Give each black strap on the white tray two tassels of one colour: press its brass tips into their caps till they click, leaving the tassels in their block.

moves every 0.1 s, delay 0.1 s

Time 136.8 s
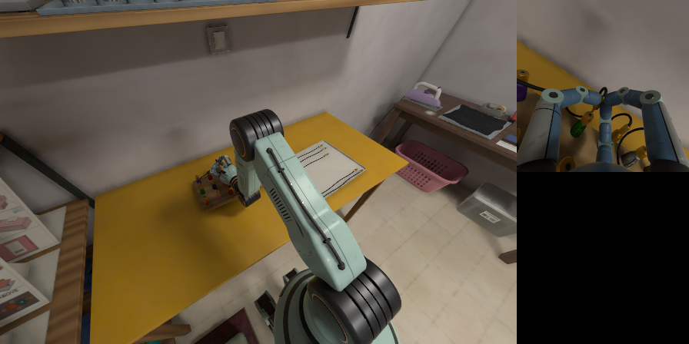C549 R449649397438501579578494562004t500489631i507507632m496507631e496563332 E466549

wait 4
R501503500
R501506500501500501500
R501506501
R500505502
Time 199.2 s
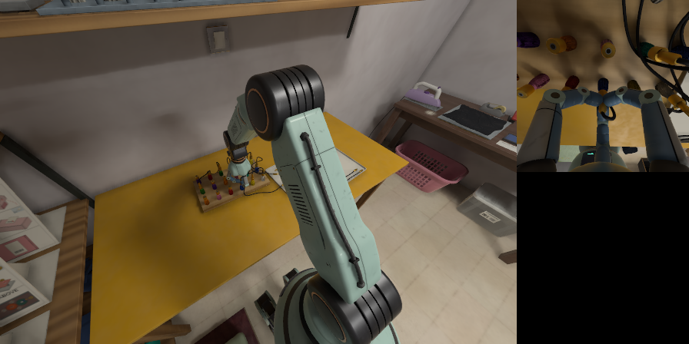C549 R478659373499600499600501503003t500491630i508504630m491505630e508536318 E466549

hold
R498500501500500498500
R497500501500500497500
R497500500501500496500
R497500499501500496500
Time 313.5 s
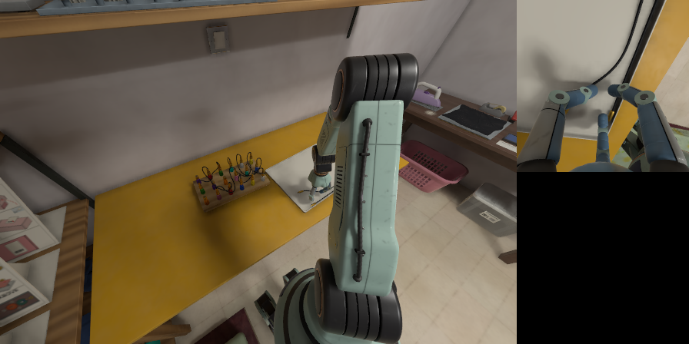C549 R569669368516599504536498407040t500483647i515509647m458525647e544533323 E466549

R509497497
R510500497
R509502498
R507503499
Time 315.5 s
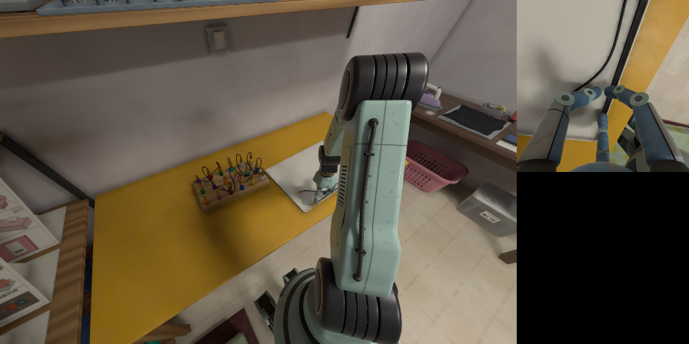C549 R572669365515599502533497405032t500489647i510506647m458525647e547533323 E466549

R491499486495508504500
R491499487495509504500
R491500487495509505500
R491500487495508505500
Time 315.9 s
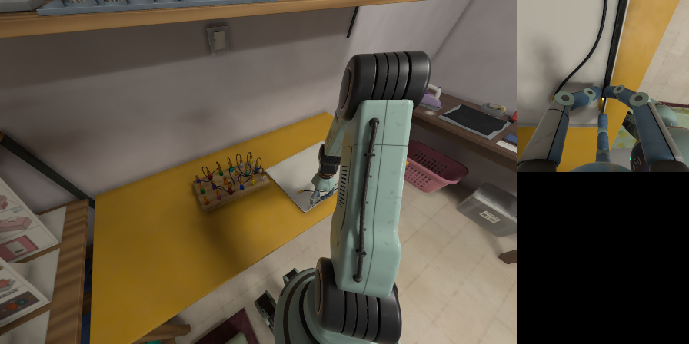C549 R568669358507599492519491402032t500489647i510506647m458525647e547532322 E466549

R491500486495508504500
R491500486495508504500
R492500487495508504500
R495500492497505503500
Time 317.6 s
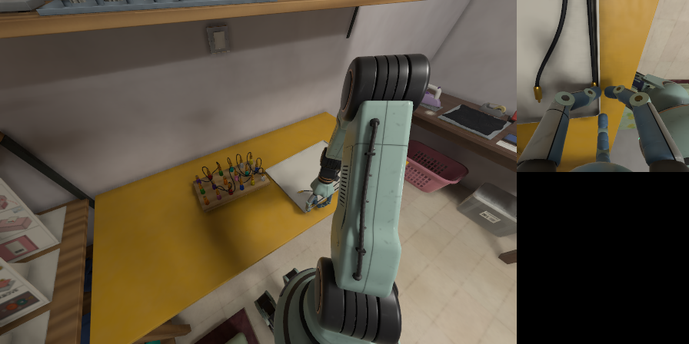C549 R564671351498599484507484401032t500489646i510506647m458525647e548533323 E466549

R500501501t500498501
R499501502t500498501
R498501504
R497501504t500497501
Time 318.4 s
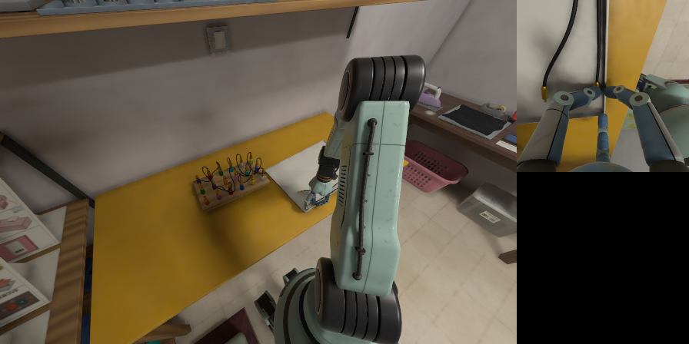C549 R562672354498599484507484401032t500488646i510506647m458525647e547534324 E466549

R497502504t500497502
R497502504501500502500t500500501
R498501503503500503500t500502499
R498502502506500504500t500503499
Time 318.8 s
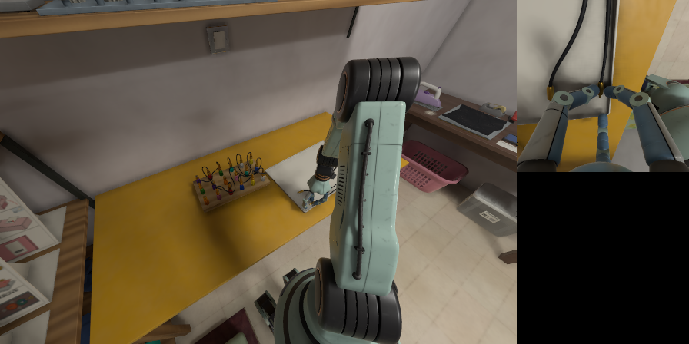C549 R561672355497599485507485401034t500485648i510506647m458525647e547535325 E466549

R498503502508500505500
R499503502508500505500t500501499
R499502502507500505500
R498502505505500503500
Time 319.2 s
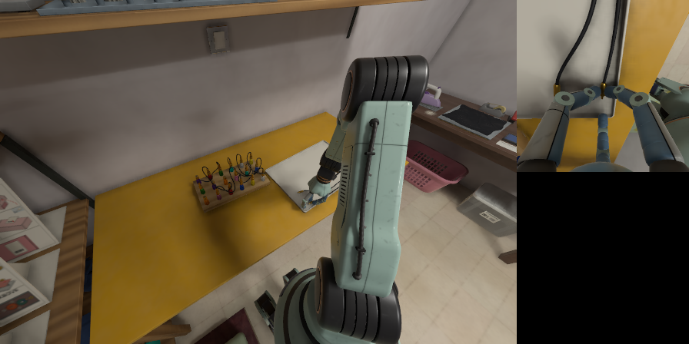C549 R560673356490599496508497400032t500488647i510506647m458525647e549534324 E466549

R497502506503500502500i501500500
R495502508
R495501509t500501500
R495501509i502499500
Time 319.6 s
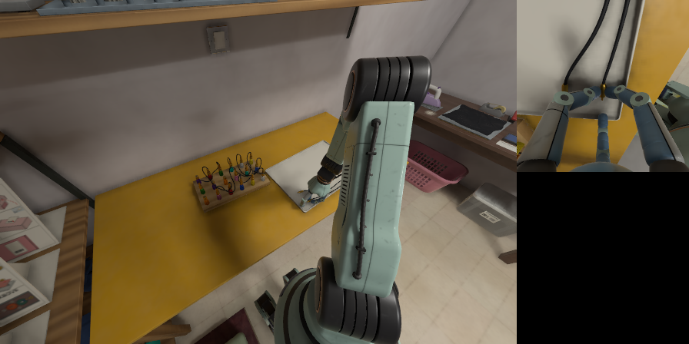C549 R559674359487599500508501400033t500488646i510506647m458525647e549534324 E466549

R496501509t500502500
R497501508t500502500i502498500
R497501506
Rt500501500i500497501
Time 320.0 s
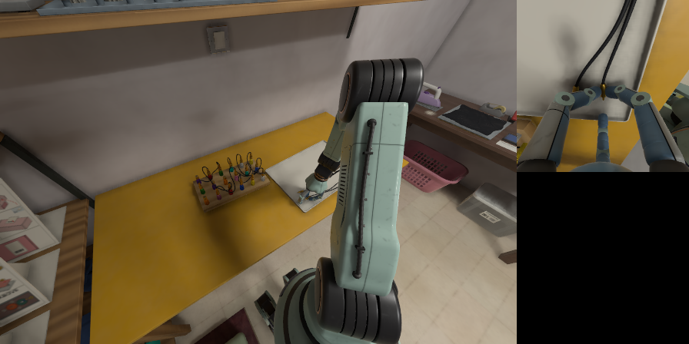C549 R557674363487599500508501400033t500489647i511506646m458525647e548535326 E466549

R500501501t500499500i498497500
Ri497496500
Rt500498500
Rt500499499i498498500
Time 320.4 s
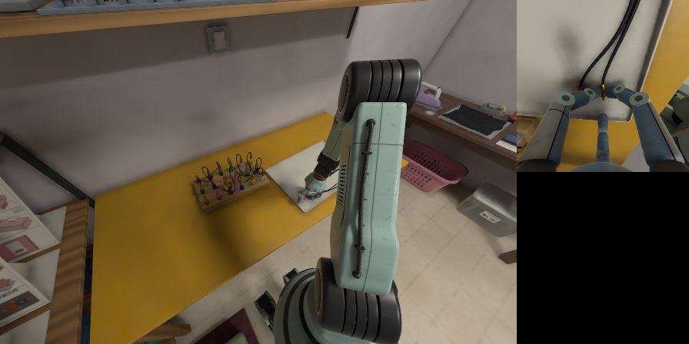C549 R557674364487599500508501400032t500488647i510505647m458525647e548535326 E466549

Ri500499500
Rt500502499i501500500
Rt500504499i503501500
Rt500505499i504502500
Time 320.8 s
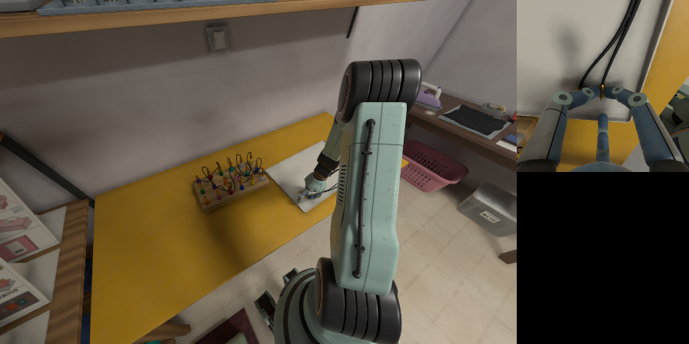C549 R557674364487599500508501400032t500486647i509505647m458525647e548535326 E466549

hold
hold
hold
Rt500499501i499499501
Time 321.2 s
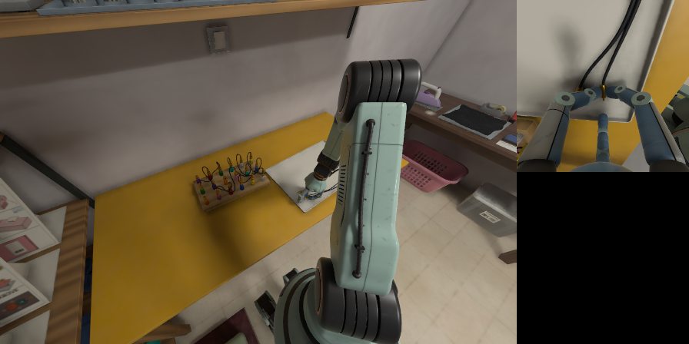C549 R557674364487599500508501400032t500489646i511507646m458525647e548536326 E466549

Rt500497501i497497500
Rt500497501
Rt500497500i497496500
Rt500499499i499497500
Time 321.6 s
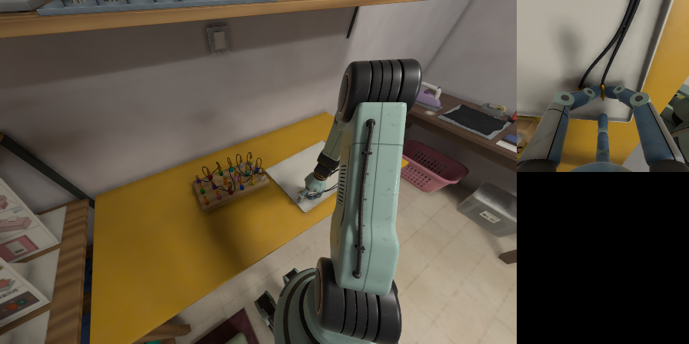C549 R557674364487599500508501400033t500487647i509506646m458525647e548535326 E466549

Rt500501499
Rt500504498i502500500
Rt500507499i504501500
Ri504502500
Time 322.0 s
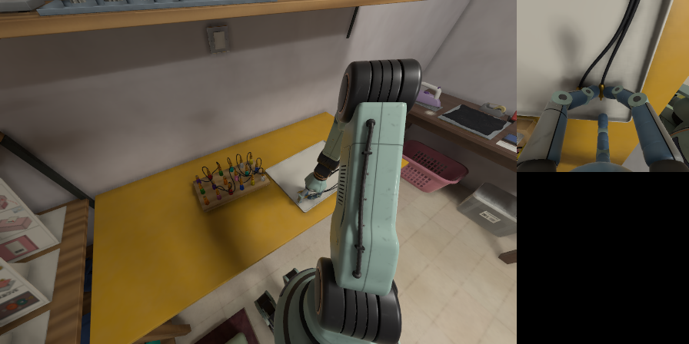C549 R557674364487599500508501400032t500486646i509505646m458525647e548536326 E466549

Rt500506500i505502501
hold
Rt500502499
Rt500500499i501498501
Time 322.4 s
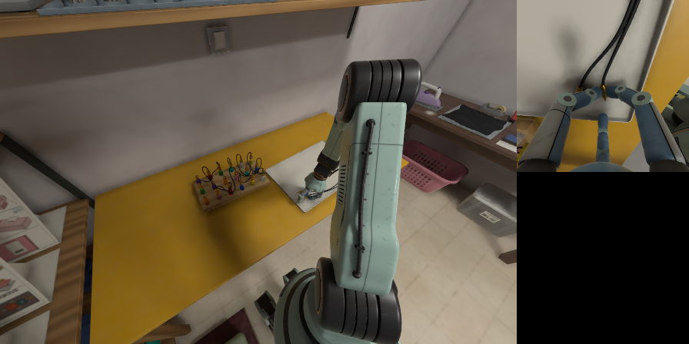C549 R557674364487599500508501400032t500491647i512507646m458525647e548535326 E466549

Rt500497498i498496500
hold
Rt500497498i497496500
R500498500t500473501i490494486m508495495
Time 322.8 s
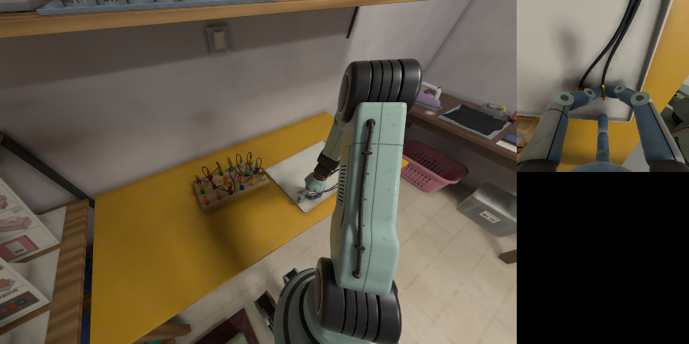C549 R557674364487599500508501400033t500487646i510505646m458525647e548535326 E466549

R500493500t500469501i490495486m510494492
R498490501500497500500m510494491
R495491505500490499500m511494490
R493493510499484499500m510494493
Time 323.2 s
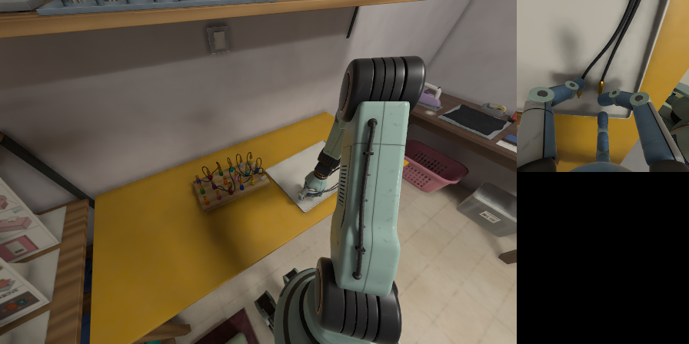C549 R556671364487599500509501400037t500459647i500500633m467519640e548534324 E466549

R492494511499482500500m509495496
R492494510500482500500m508496498
R492494510500482500500t500501500i508505500m501499499
R493495508500485500500t500506499i509505497m504498497
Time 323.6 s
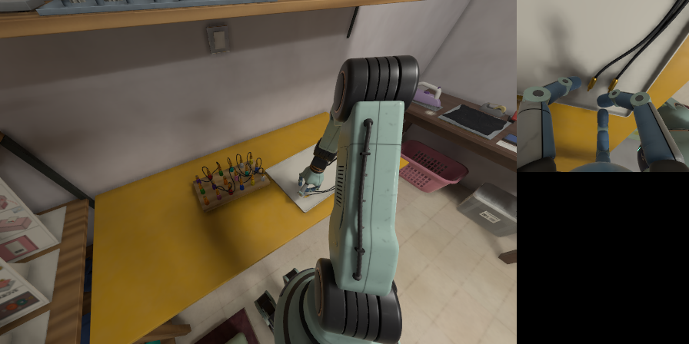C549 R553668368489599496538500407030t500456647i500500632m479512633e544534325 E466549

R497497505500492500500t500480500i513508500m504497500
Rt500485500m503498501
Rt500499500m503498501
Rt500492499m504498500
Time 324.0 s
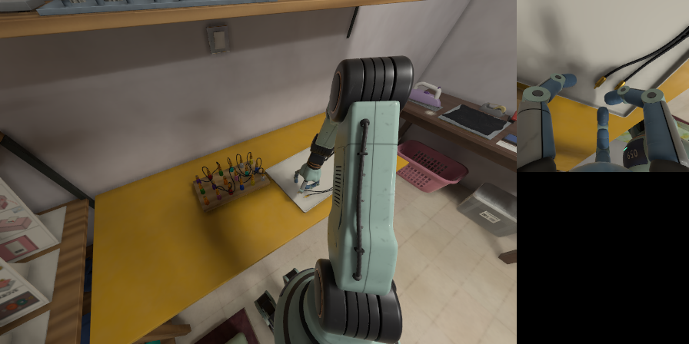C549 R551667370490599494547500412045t500443647i512507632m482510632e544534325 E466549

Rt500490500m503498500
R500501500500501500500
R500504501500503500500t500494500
R500507501500506499500
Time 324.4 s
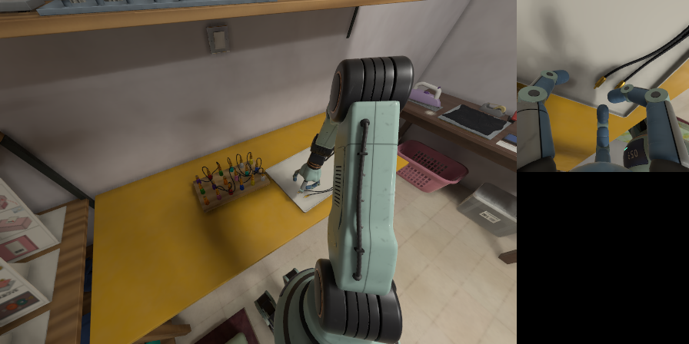C549 R551667370490599494546500411049t500436647i514508632m485508632e544535325 E466549

R500508502500507499500t500494501i499499499m502499499
R499508501500506500500t500495502i495497497m506497497
R499508501500506500500t500502503i491494494m509495494
R500508501501506500500t500508503i491494494m509495494
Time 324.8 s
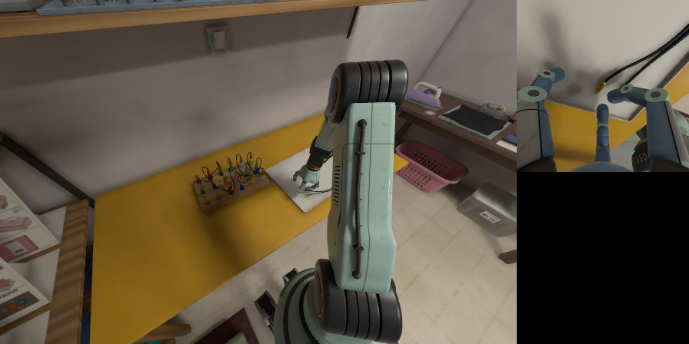C549 R551670371490599495539500408050t500430648i513508631m487507632e544536327 E466549

R500504501501504500500i494496496
R500501500t500505500
Ri498500499
hold
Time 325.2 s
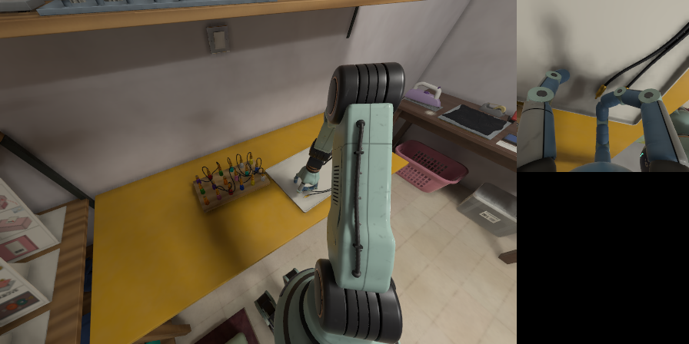C549 R551672371490599497533500406034t500439650i506502627m493503628e544537328 E466549

hold
R500494500
R500487500
R500484500
R500485500
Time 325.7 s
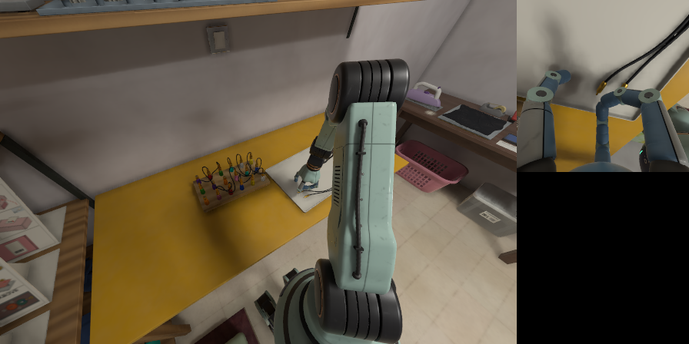C549 R551669371490599497533500406034t500439650i506502627m493503628e544536326 E466549

R500485500
R500486500
R500492500
hold
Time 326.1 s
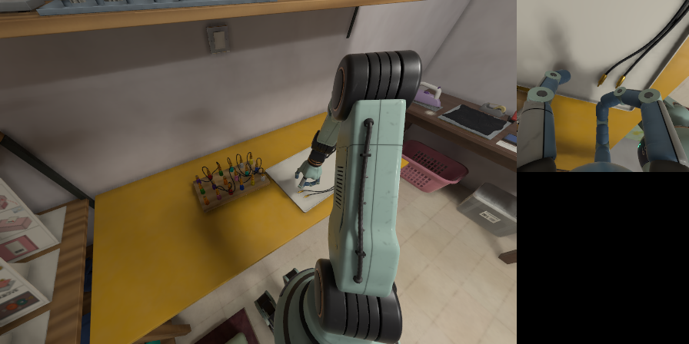C549 R551662371490599497533500406034t500439650i506502627m493503628e543532322 E466549

hold
Rt500498500
Ri504504507m496503506
Rt500491499i528517522m472517521
Rt500485498i557534521m443534520
Rt500482497i550529514m450529514
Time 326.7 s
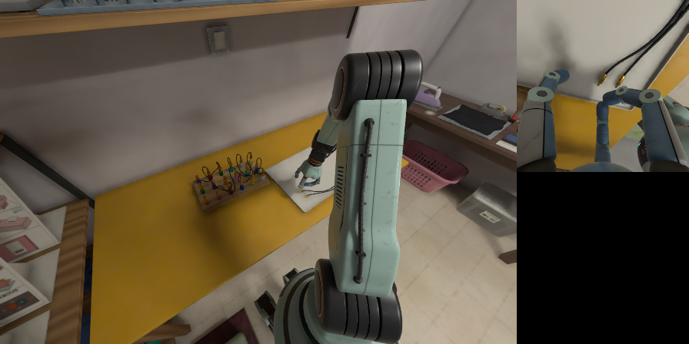C549 R551662371490599497533500406060t500433649i520511643m479511642e543532322 E466549

Ri536521500m464521500
Ri519511495m481511495
Rt500498499
hold
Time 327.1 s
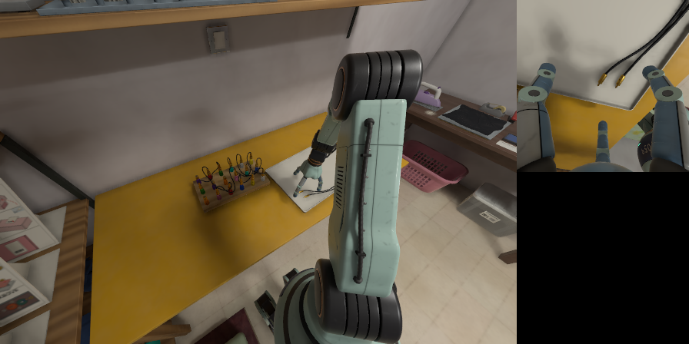C549 R551663371490599497533500406142t500418647i567538648m432539648e543532322 E466549

Rt500502500i500500499m501500499
Rt500514500i490495500m510494500
Rt500513500m511494500
Rt500511500i491495500m510494500
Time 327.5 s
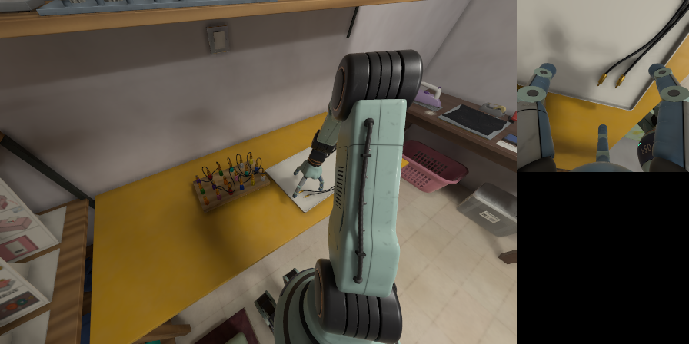C549 R551663371490599497533500406139t500422647i567538647m433539647e543532322 E466549

Rt500506499i491495499m510494499
Rt500505500i491495500m510494500
Rt500505500i491495500m510494500
Rt500506500i490494500m511494500
